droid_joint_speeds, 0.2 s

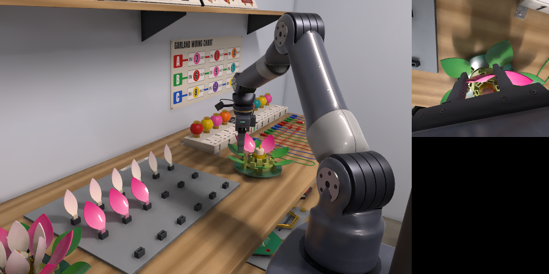R joints 39 50 66 -1 64 -68, 487 -344 85, -1 0 -100, 50 -87 0, 51. Torso joints 470. Base. Camera -26 664 525, 51 -79 -34, -83 -56 4

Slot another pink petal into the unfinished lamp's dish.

[-0.03, 0.03, -0.01, -0.04, 0.00, 0.05, 0.58, 0.000, 0.000, 0.000, 0.00]
